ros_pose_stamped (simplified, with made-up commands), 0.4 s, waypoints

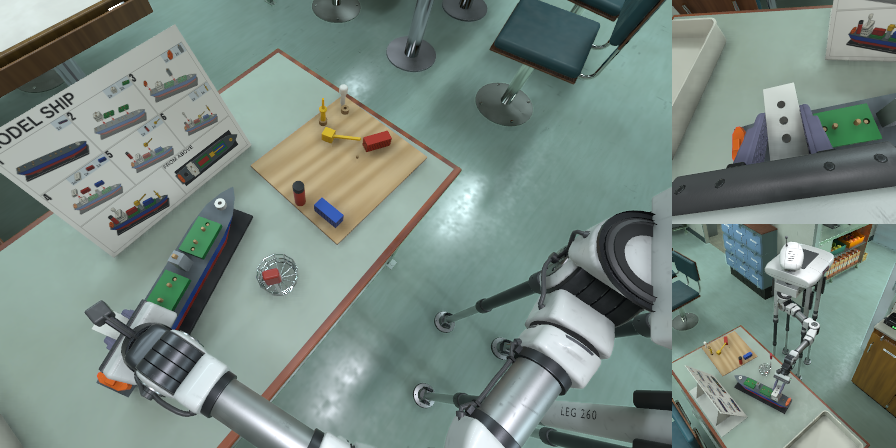R 911 330 1012, 76 2 -65, 3 -100 0, 38. Base. Camera 556 268 1625, 13 -40 -91, -92 -38 3
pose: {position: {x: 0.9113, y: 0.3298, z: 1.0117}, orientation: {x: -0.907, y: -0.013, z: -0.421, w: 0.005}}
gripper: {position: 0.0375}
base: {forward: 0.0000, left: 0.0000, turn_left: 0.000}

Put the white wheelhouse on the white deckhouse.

pose: {position: {x: 0.9112, y: 0.3299, z: 1.0087}, orientation: {x: -0.907, y: -0.013, z: -0.421, w: 0.004}}
gripper: {position: 0.0261}
base: {forward: 0.0001, left: 0.0000, turn_left: 0.000}
